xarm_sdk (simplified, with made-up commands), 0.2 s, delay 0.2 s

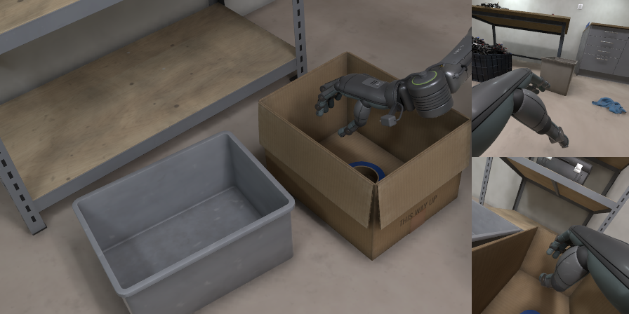R 290 -673 211, 25 -43 -87, 9 -88 47, 48, tips 18 23 148, 25 88 149, 5 89 149, -15 89 145, -33 91 130. L 374 472 269, 55 -55 -63, -83 -46 -32, 114, tips 18 13 147, 25 -124 148, 5 -124 149, -15 -125 145, -33 -123 122. Camera 1007 123 1111, -36 -64 -68, -80 59 -12
right.set_servo_cartesian([290.4, -672.9, 211.3, 151.7, -10.4, 11.7])
right.set_gripper_position(358)
right.move_thumb(18.1, 22.7, 148.0)
right.move_index(25.3, 88.3, 149.1)
right.move_middle(4.7, 88.7, 148.8)
right.move_ring(-14.8, 89.4, 144.5)
right.move_little(-32.8, 91.1, 129.8)
left.set_servo_cartesian([374.0, 471.9, 269.0, -153.1, -45.3, -80.6])
left.set_gripper_position(850)
left.move_thumb(17.9, 12.6, 147.0)
left.move_index(25.1, -124.1, 148.4)
left.move_middle(4.8, -124.5, 149.1)
left.move_ring(-14.9, -125.1, 144.7)
left.move_little(-33.3, -123.0, 122.4)

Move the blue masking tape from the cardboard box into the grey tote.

right.set_servo_cartesian([255.0, -663.1, 142.1, 170.5, -4.3, 2.6])
right.set_gripper_position(357)
right.move_thumb(18.3, 22.7, 148.0)
right.move_index(25.1, 88.9, 149.3)
right.move_middle(4.7, 88.8, 148.8)
right.move_ring(-14.8, 89.6, 144.4)
right.move_little(-32.8, 91.2, 129.7)
left.set_servo_cartesian([374.2, 471.7, 269.0, -153.1, -45.3, -80.7])
